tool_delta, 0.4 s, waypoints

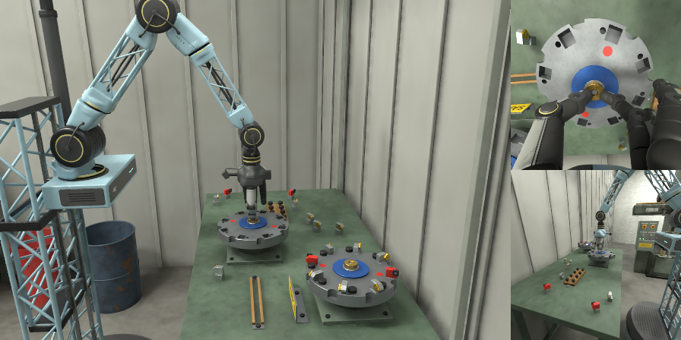R -25 593 1368, -1 100 -1, 9 1 100, 12, tips 0 -18 176, 30 104 171, 0 17 178, -30 103 172. Base. Camera 1595, -1 31 95, 100 3 0

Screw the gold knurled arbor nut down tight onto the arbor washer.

R498497502500500605488t500521490i500490504m500468484r500491504 B500500500
